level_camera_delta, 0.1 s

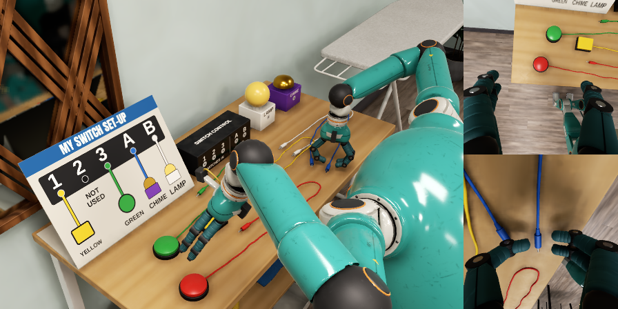R 304 929 1200, -4 99 -10, 95 0 -32, 30, tips 0 -24 129, 12 23 130, -12 23 130. L -45 701 694, -32 92 23, 60 1 80, 126, tips 0 75 145, 12 -74 147, -12 -74 147. Base. Camera 1725, -1 60 80, 100 1 0

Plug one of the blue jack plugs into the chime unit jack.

R501506500500500500501t500500500i500500500m500500500 L500500500 B500500500
